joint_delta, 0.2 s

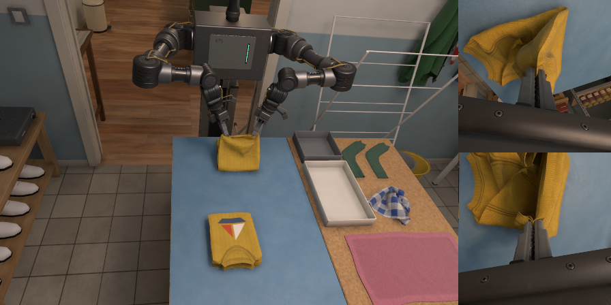R joints 94 21 -98 128 -65 -19 80, 434 -42 970, 22 36 -91, 88 33 34, 3. L joints 93 31 -98 131 -63 -17 72, 435 95 969, 21 -37 -91, 87 -35 34, 3. Torso joints 758. Base. Camera 1520 -261 1889, -71 17 -68, 12 99 11

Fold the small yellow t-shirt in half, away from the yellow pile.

R485489488524495465482499 L484493489527496463480500 B500500500
